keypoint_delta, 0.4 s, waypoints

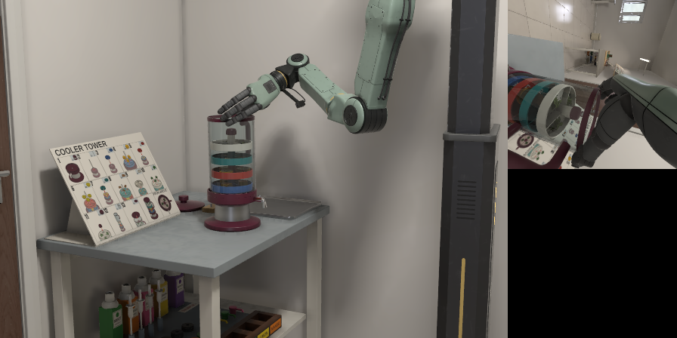R -62 218 2122, -81 56 16, -19 0 -98, 115, tips 18 -21 144, 26 133 145, 5 132 148, -16 125 146. Camera 548, 0 17 98, 100 1 0

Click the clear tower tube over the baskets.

R500498500500500500500501500t499516503i500479506m502485502
